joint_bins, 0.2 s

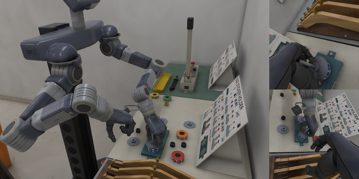R joints 92 67 -65 108 101 -93 -43, 361 -329 208, 1 1 -100, 54 84 1, 44, tips 15 17 124, 24 76 125, 6 76 125, -10 40 66, -21 39 59. L joints -1 65 -91 84 34 -64 59, 441 -158 43, 0 0 -100, -81 59 0, 12, tips 17 -26 107, 18 -60 108, 7 -45 66, -10 -42 59, -21 -40 54. Torso joints 589. Base. Camera 637 -874 697, -32 83 -45, 94 34 -5

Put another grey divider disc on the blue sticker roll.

127 129 128 127 128 127 129 117 128 128 128 128 128 128 128 128 128 128 128 128 128 128 128 128 128 128 128 128 128 128 25 128 128 128 128 127 129 128 128 128 128 128 128 128 128 128 128 128 128 128
